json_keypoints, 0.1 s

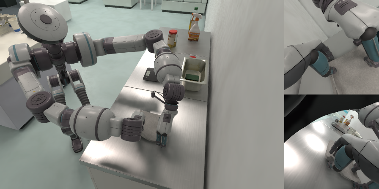R 772 258 31, -14 12 -98, -72 67 18, 36, tips 21 29 153, 30 87 155, 6 83 154. L 882 340 29, 0 0 -100, -74 67 0, 37, tips 21 -29 153, 30 -87 155, 6 -86 155. Camera 1319 -7 805, -67 36 -66, 47 88 0
{"right": {"points": [788.2, 243.5, 148.8, 792.1, 239.9, 25.7, 751.9, 277.1, 36.0], "thumb": [21.3, 28.9, 153.0], "index": [29.8, 86.7, 154.9], "middle": [5.9, 83.4, 153.8]}, "left": {"points": [881.5, 340.5, 148.9, 860.6, 359.5, 28.8, 902.6, 321.2, 28.9], "thumb": [21.3, -28.9, 153.2], "index": [29.7, -86.8, 154.8], "middle": [5.9, -85.6, 154.5]}}

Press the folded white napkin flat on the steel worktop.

{"right": {"points": [792.5, 239.9, 149.4, 800.2, 232.8, 26.5, 758.7, 271.2, 35.0], "thumb": [21.4, 28.3, 153.2], "index": [29.7, 86.6, 154.0], "middle": [5.7, 86.9, 154.4]}, "left": {"points": [886.2, 336.7, 148.9, 865.3, 355.8, 28.8, 907.6, 317.3, 28.9], "thumb": [21.5, -29.2, 152.9], "index": [29.6, -86.7, 154.3], "middle": [5.9, -87.1, 154.7]}}
